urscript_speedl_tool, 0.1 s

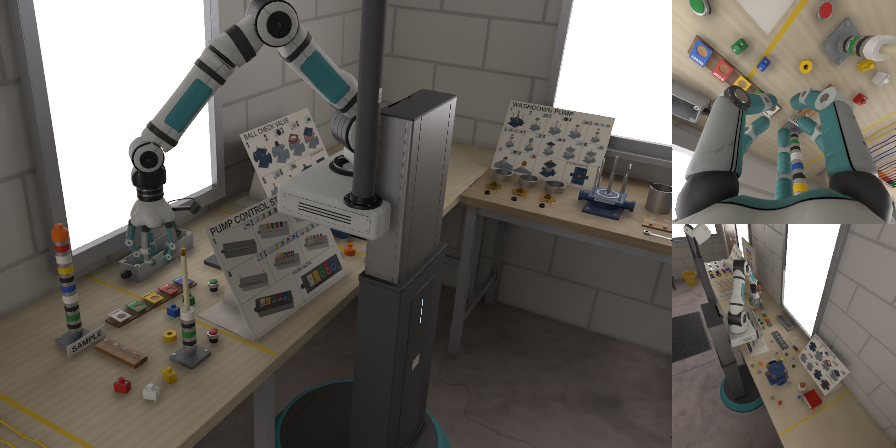R -399 762 1373, 1 100 -2, -68 -1 -73, 38, tips 0 -27 146, 25 -8 146, 16 22 146, -16 22 146, -26 -9 146. Base. Camera 1744, 2 43 90, 100 -4 0

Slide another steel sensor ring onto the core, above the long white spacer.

speedl(in_tool([-0.190, -0.133, -0.010, 0.04, -0.05, 0.37]), a=5)
rq_move(189)
set_thumb([0.000, 0.000, 0.000])
set_index([0.000, 0.000, 0.000])
set_middle([0.000, 0.000, 0.000])
set_ring([0.000, 0.000, 0.000])
set_little([0.000, 0.000, 0.000])
set_base([0.000, 0.000, 0.00])
